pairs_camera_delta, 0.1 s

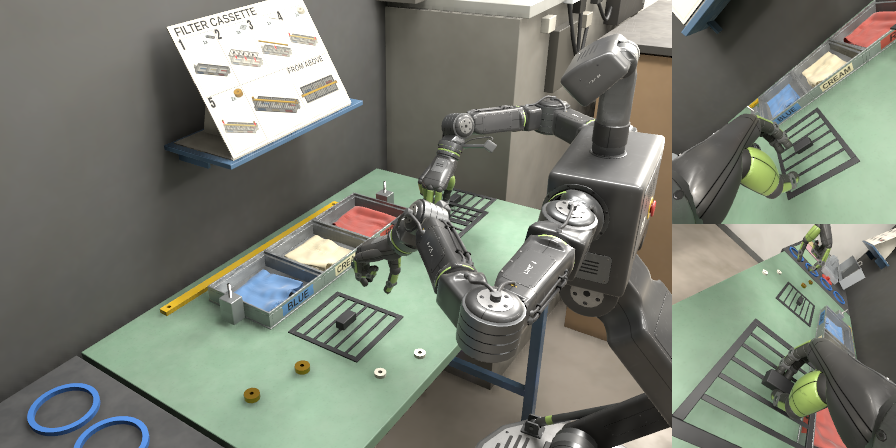R 268 -33 1734, 4 87 49, -60 41 -69, 19, tips 15 31 124, 24 64 124, 6 64 125, -10 43 56, -22 42 51. L 85 121 1389, -2 86 52, 81 32 -50, 34, tips 15 -22 125, 24 -71 125, 7 -72 126, -10 -40 66, -22 -39 60. Base. Camera 915, -5 -88 -48

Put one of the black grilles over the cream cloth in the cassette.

R: position x=-38 y=+8 z=-16 rotation rx=+0.5 ry=-0.2 rz=+0.3 grip=-15 thumb thumb_x=+0 thumb_y=+5 thumb_z=-2 index index_x=+0 index_y=-2 index_z=-1 middle middle_x=+0 middle_y=-3 middle_z=-1 ring ring_x=+0 ring_y=+0 ring_z=+0 little little_x=+1 little_y=+0 little_z=+1 | L: position x=+0 y=+0 z=+0 rotation rx=+0.0 ry=+0.0 rz=+0.0 thumb thumb_x=+0 thumb_y=+0 thumb_z=+0 index index_x=+0 index_y=-1 index_z=+0 middle middle_x=+0 middle_y=+0 middle_z=+0 ring ring_x=+0 ring_y=+0 ring_z=-1 little little_x=+0 little_y=+0 little_z=-1
